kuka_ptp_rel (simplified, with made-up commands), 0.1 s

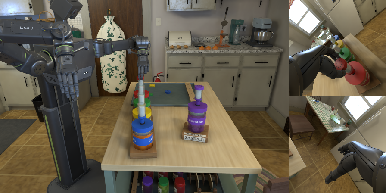R joints 157 54 -141 118 87 -81 88, 477 -308 1185, 0 0 -100, 79 -62 0, 81, tips 13 -10 103, 18 89 104, 3 90 105, -11 90 102, -24 88 86. L joints 89 72 -78 128 96 -58 1, 427 174 1084, 2 -6 -100, -57 82 -6, 34, tips 13 -15 104, 20 -62 105, 6 -61 105, -8 -36 47, -18 -35 42. Torso joints 745. Base. Camera 1059 -750 1447, -51 77 -39, 84 54 -2

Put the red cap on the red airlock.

L: PTP_REL {A1 -0.09, A2 0.02, A3 0.05, A4 -0.26, A5 0.52, A6 -0.02, A7 -0.90}
L: GRIP(18.7)
L: SET_thumb({thumb_x -0.8, thumb_y 5.3, thumb_z 1.1})
L: SET_index({index_x 0.2, index_y -3.4, index_z 0.5})
L: SET_middle({middle_x 0.3, middle_y -1.9, middle_z 0.8})
